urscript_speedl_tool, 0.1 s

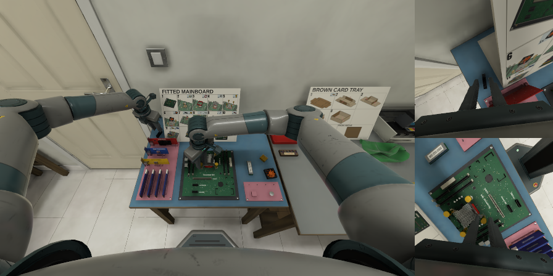R -30 650 347, 0 100 0, -67 1 -74, 25. L -294 666 585, 7 98 20, 94 0 -35, 29. Base. Head 0 52. Camera 722, 0 79 61, 100 0 0

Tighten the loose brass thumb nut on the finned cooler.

speedl(in_tool([0.005, 0.000, 0.006, -0.03, -0.05, -2.28]), a=5) # right
rq_move(206) # right
speedl(in_tool([0.000, 0.000, 0.000, 0.00, 0.00, 0.00]), a=5) # left
rq_move(196) # left
set_base([0.000, 0.000, 0.00])
set_head([0.00, 0.00])
